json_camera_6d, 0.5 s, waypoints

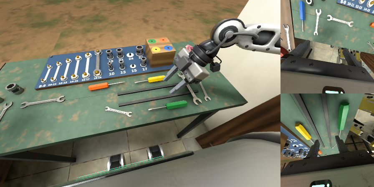R 114 -35 403, -49 57 66, 27 82 -51, 53. L -457 -3 214, 0 57 82, 98 -17 12, 110. Base. Head -12 55. Camera 389, 0 -57 -82
{"right": {"position": [0.114, -0.035, 0.403], "rotation": [0.827, 0.075, 0.558, 0.269, 0.818, -0.509], "gripper": 0.053}, "left": {"position": [-0.457, -0.003, 0.214], "rotation": [-0.208, -0.801, 0.561, 0.978, -0.172, 0.118], "gripper": 0.110}, "base": [0.000, 0.000, 0.000], "head": [-0.210, 0.961]}

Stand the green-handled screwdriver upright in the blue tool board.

{"right": {"position": [0.153, 0.017, 0.391], "rotation": [0.697, 0.292, 0.655, 0.189, 0.807, -0.560], "gripper": 0.053}, "left": {"position": [-0.457, -0.003, 0.214], "rotation": [-0.208, -0.802, 0.560, 0.978, -0.171, 0.119], "gripper": 0.110}, "base": [0.000, 0.000, 0.000], "head": [-0.209, 0.961]}
